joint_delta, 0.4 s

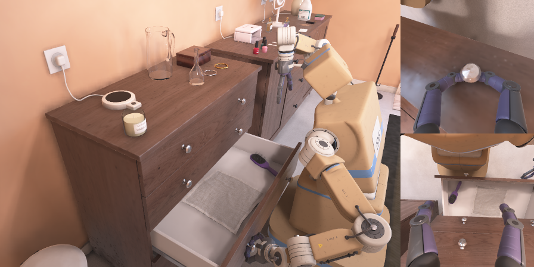R joints 172 -18 -112 47 45 114 -160, 323 54 503, -15 0 -99, 0 100 0, 126, tips 0 -74 146, 0 74 147. L joints -49 35 59 108 -55 27 -26, 236 490 61, 65 -39 -65, 3 87 -49, 5, tips 0 17 133, 0 -5 133. Torso joints 17. Camera 26 1171 1020, 45 -70 -55, -84 -54 1

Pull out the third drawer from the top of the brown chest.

R500501500501501500502500 L499494504505500500501495t500479486i500526479
